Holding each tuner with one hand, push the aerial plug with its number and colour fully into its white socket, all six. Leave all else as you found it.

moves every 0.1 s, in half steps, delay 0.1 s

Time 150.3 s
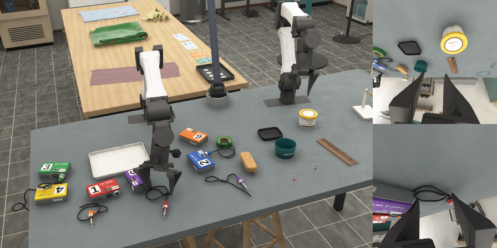C531 R468704488483587453597506476075 L600672584491584447598499482045

hold
hold
hold
hold
R502494494
R508490486
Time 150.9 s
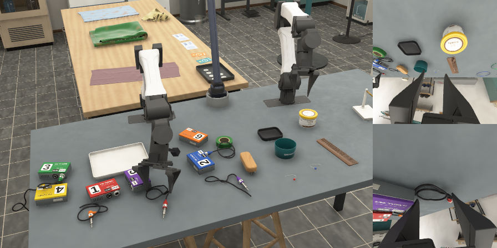C531 R468704489483587454597506476075 L600672584491584447598499482045

R514484467500502500500
R520482454497504501500
R527482446495506502500
R528486451496508505500
R524488458494508504500
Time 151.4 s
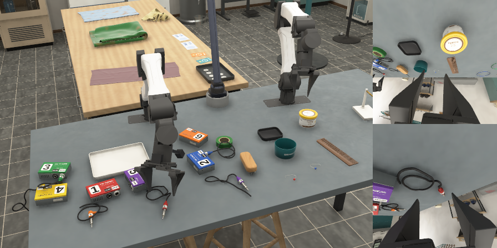C531 R472700480481586452596506473075 L600672584491584447598499482045

R515490470495506502500
R508492482
hold
hold
hold
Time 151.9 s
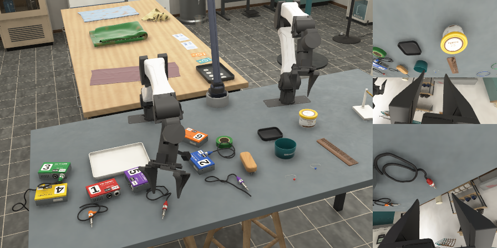C531 R475697474479584450595506470075 L600672584491584447598499482045

hold
R498524510504496502460
R496524509503490499460
R497528512503480499460
R494528508503474499478
